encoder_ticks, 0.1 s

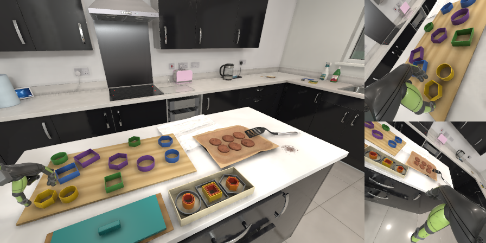R joints 84 55 -41 106 -88 96 -170, 447 -230 1198, 0 0 -100, 76 65 0, 96, tips 15 -12 123, 21 106 124, 4 106 125, -13 107 122, -28 104 102. L joints 107 142 -89 112 88 -70 -10, 148 618 1011, -1 0 -100, -93 -35 0, 60, tips 15 -9 124, 24 -84 125, 6 -85 125, -10 -41 66, -21 -39 60. Torso joints 441. Base. Camera 98 48 1440, 76 46 -46, 52 -86 0
2999,2669,1577,3254,1047,3141,112,96,15,-12,123,21,106,124,4,106,125,-13,107,122,-28,104,102,3270,3661,1036,3324,3047,1254,1929,60,15,-9,124,24,-84,125,6,-85,125,-10,-41,66,-21,-39,60,441,0,0,2048

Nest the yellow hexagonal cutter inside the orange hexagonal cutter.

2999,2669,1577,3254,1047,3141,112,96,15,-12,123,21,106,124,4,106,125,-13,107,122,-28,104,102,3278,3665,1013,3323,3036,1274,1924,60,15,-10,124,24,-84,125,6,-85,125,-10,-41,66,-21,-39,60,441,0,0,2048
